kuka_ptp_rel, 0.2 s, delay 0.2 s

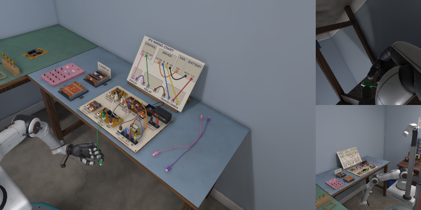R joints -33 101 60 -125 115 6, 579 1 531, -9 -95 31, 92 -20 -34, 9, tips 24 45 155, 25 88 157, 9 62 105, -14 57 94, -31 56 85. Torso joints 412. Base. Camera 136 -671 1719, 62 42 -66, 63 -77 11

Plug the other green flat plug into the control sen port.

PTP_REL {A1 1.14, A2 -2.44, A3 3.25, A4 -0.24, A5 -1.28, A6 2.87}
GRIP(8.3)
